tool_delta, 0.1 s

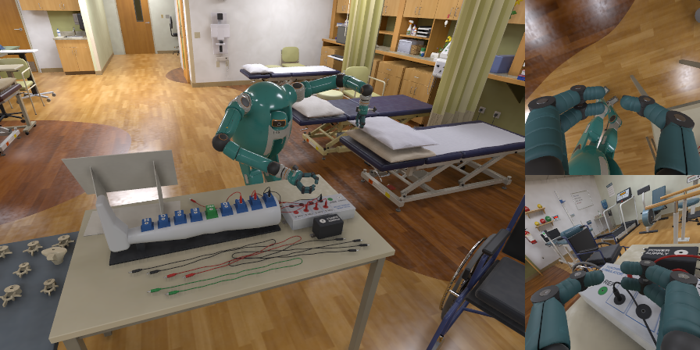R 276 762 1261, 86 13 -49, -50 29 -81, 20, tips 0 -19 130, 12 18 130, -12 18 130. L 633 675 1843, 0 100 0, -5 0 -100, 18, tips 0 18 129, 12 -17 131, -12 -17 131. Base. Camera 912, 1 49 87, 100 -2 0

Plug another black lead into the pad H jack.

R510456494520484511499i500500500m500500500 L513490492501500468501t500500500i500500500m500500500
